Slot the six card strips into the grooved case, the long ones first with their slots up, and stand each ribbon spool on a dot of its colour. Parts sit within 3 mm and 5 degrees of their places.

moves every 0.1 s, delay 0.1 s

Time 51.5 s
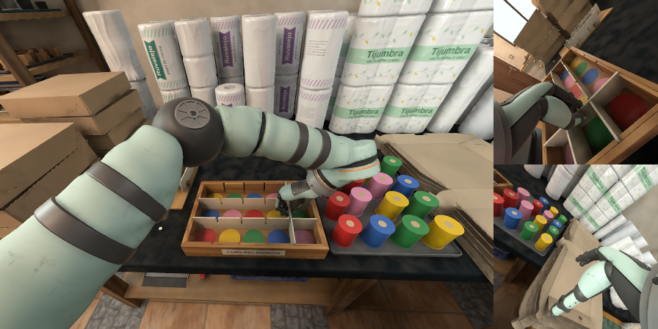C541 R621563259500600499524501597080t513490603i518589604m503590605e625552172 L522602319500600500600500496001t514468604i522455606m505455606e479533302 E514529

L498480500t500503500i500497500m500497500
L495477501t500503500i500494499m500495499
L489478505t500502500i499494500m500496500
L475484516i498496500m499497500
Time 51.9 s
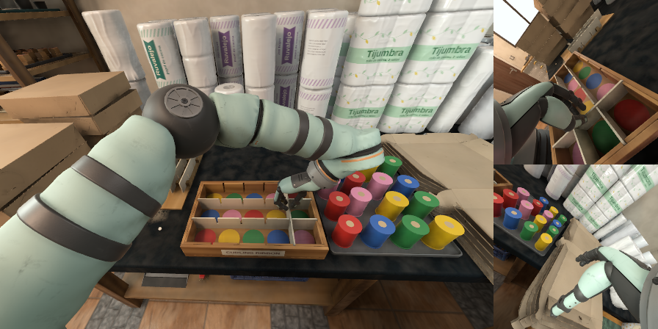C541 R621563259500600500524501597080t513490603i518589604m503590605e625552172 L521596319500600500600500495006t514471604i523452605m505452605e478528301 E514529

L461490525t499501500i498499500
L455495529i497500500
L454498530e466499510
L455498530i498500500e467501509
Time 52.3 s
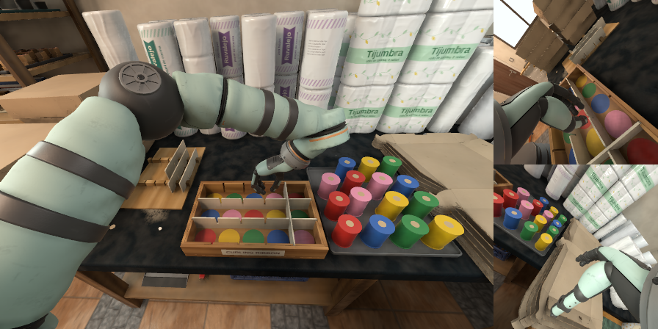C541 R621563259500600499524501597080t513490603i518589604m503590605e625552172 L504591331500600500600500495011t513472604i520449605m504449605e461523305 E514529

L455498530
L455499530
L454499530
L454499531500501500500
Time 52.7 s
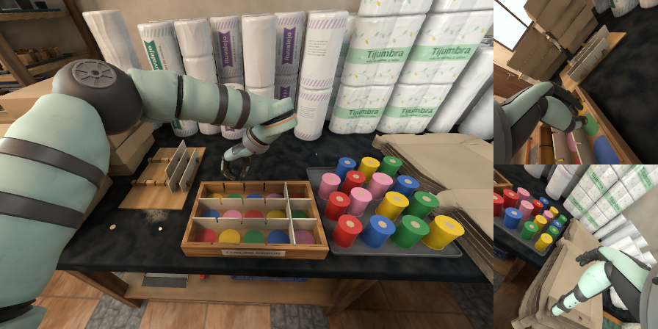C541 R621563259499600500524501597080t513490603i518589604m503590605e625552172 L484591345500600500600500495011t513472604i518448605m504449605e447523307 E514529

L455499531
L455498530
L455498530
L455499530
